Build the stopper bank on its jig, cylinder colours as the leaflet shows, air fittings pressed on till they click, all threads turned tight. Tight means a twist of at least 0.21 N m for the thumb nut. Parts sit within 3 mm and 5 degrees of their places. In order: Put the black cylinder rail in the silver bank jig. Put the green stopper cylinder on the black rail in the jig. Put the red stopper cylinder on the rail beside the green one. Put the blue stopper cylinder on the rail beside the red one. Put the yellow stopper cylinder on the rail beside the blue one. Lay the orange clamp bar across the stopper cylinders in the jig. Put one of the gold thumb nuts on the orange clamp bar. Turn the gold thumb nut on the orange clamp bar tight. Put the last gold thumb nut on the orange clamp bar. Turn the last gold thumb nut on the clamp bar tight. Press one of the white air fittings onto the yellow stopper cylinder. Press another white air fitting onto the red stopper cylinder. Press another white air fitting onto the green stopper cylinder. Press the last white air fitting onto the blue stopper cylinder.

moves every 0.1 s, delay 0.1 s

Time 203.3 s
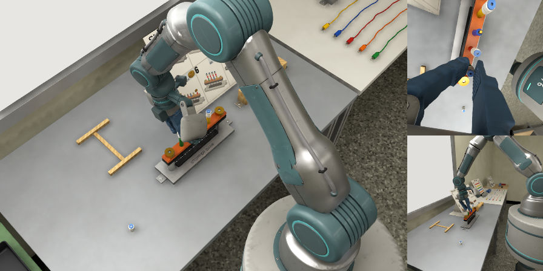C556 R487765431526596493568476431013e512629393

R502500498501500501500
R502500498502500502500
R502500498505500505500
R501500498507500508500
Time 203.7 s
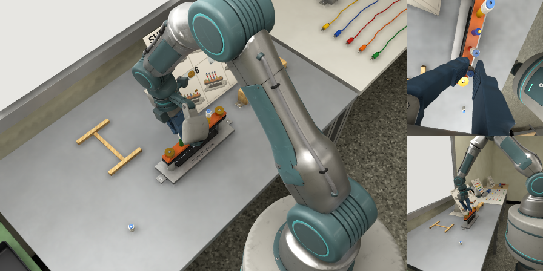C556 R488765431524597495569480430013e512628392

R501500499508499509500
R501500500507500507500
R501501500505500505500
R500501500
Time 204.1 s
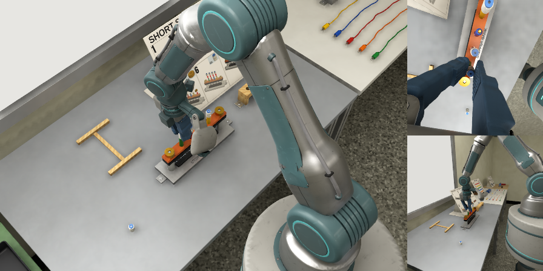C556 R488765431513599506570495429013e516624389

hold
R500500499500500500500
hold
hold
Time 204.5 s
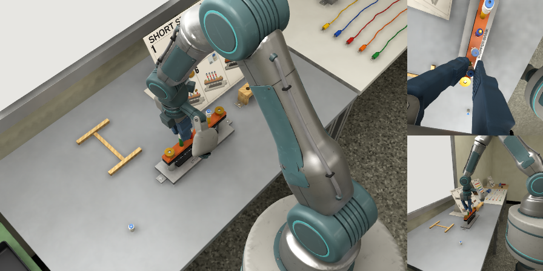C556 R488765431511599508571497429013e516623388

R499498501495500495500
R499496502491500490500
R498496501490500489500
R500498499492500492500
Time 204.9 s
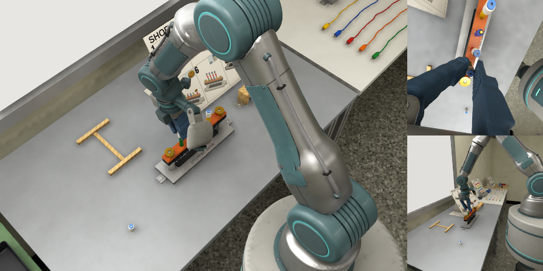C556 R487765432520598499570485430013e514626390

R501499499495500496500
R502500499
R502500499
R502500498
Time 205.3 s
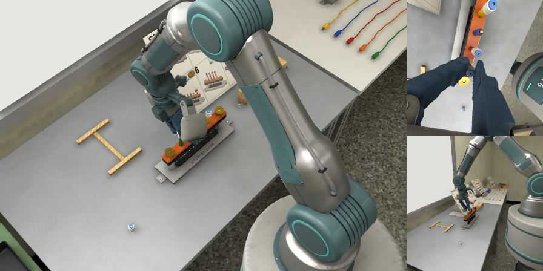C556 R487765431526596493569477431013e512629393

R502499498501500500500
R502499498502500502500
R501500498505500505500
R501500498508500508500
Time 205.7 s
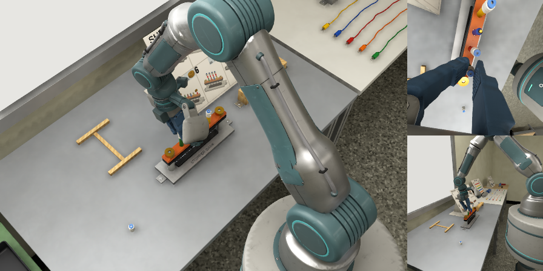C556 R488765431524597495569480431013e512628392

R501500499508500508500
R502500500507500507500
R501500500504500505500
R500500499502500503500
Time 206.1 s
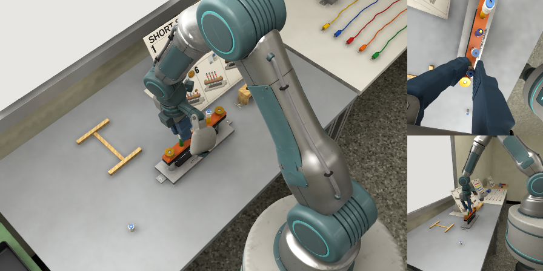C556 R488766431513599506571495429013e516624389

hold
hold
hold
R501501499
R501504499
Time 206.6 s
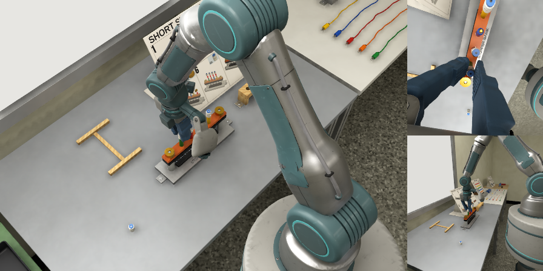C556 R488766431511599507571497429013e516623388

R501506499
R501506499
R501508499
R501510499
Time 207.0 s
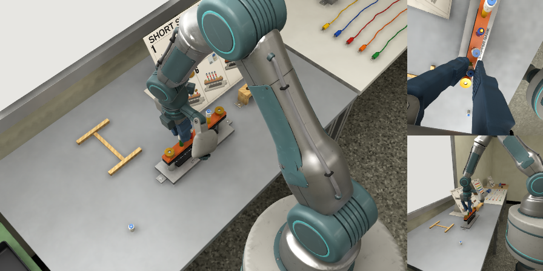C556 R488767431511599508571498429013e516624389

R501510499
hold
R502506498
R502502498
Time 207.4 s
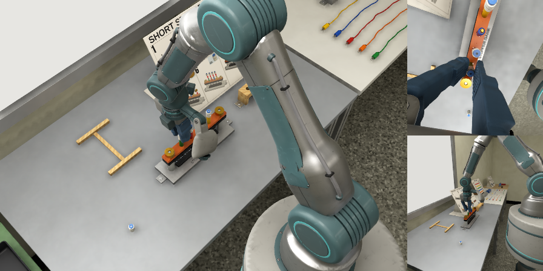C556 R487767431511599508571498429013e515624389

R502498498
R502496499
R501495499
hold
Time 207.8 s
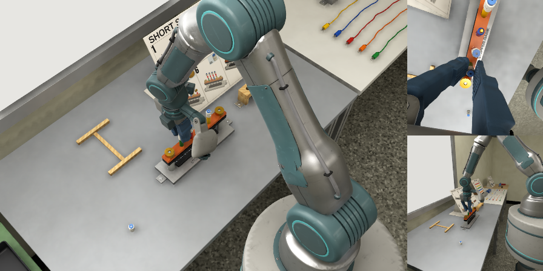C556 R488767431511599507571497429013e516624389

hold
R501496499501500500513
hold
hold
R501496499
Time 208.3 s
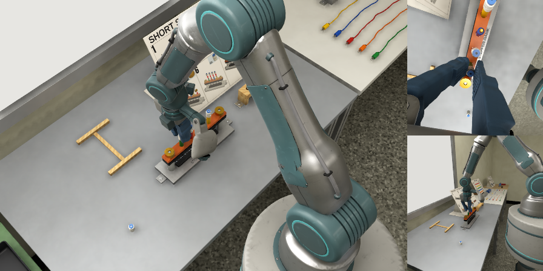C556 R488767431512599508571497429014e516624389

hold
hold
hold
hold
